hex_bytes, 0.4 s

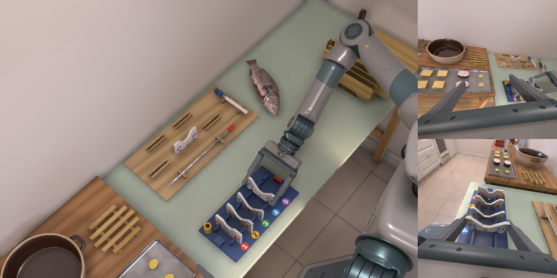R 121 1530 783, -51 66 -55, -74 -1 67, 109. L -106 1308 387, -40 60 70, 66 -35 67, 128. Base. Camera 1619, -3 84 55, 100 3 0

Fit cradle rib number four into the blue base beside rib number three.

7337F98B68008008003A6800800800800800800000800800800
